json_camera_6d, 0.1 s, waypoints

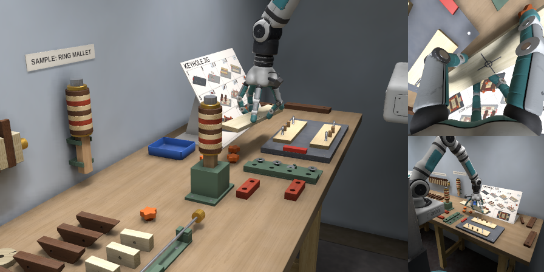R 170 -74 1326, -7 95 31, -84 -22 49, 57, tips 0 -37 145, 102 -34 137, 20 30 145, -20 30 145, -104 -35 136. Base. Camera 1309, -1 -95 -32
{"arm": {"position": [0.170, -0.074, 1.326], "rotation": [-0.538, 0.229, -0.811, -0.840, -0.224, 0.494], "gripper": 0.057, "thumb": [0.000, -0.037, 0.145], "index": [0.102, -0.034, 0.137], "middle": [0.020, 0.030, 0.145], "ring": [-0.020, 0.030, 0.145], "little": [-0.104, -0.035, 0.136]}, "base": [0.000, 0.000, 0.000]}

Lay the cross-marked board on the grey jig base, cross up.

{"arm": {"position": [0.262, -0.094, 1.398], "rotation": [-0.538, 0.234, -0.810, -0.840, -0.222, 0.494], "gripper": 0.043, "thumb": [0.000, -0.007, 0.130], "index": [0.097, -0.031, 0.141], "middle": [0.015, 0.004, 0.135], "ring": [-0.015, 0.005, 0.136], "little": [-0.099, -0.032, 0.140]}, "base": [0.000, 0.001, 0.000]}
